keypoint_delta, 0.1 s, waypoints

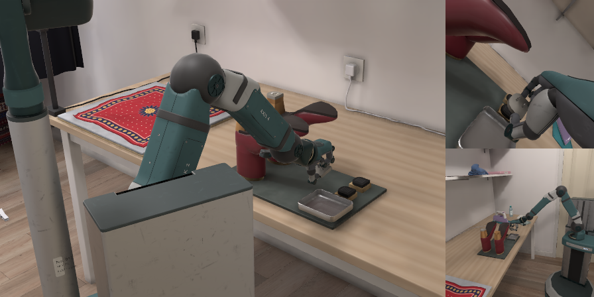R 232 740 1393, 26 92 28, 61 -38 69, 23, tips 17 21 106, 17 73 108, 6 44 65. Base. Camera 852, -2 43 90, 100 4 0

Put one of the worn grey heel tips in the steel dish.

R509564517505497506487509486t500502499i501496499m500500501 B499500500
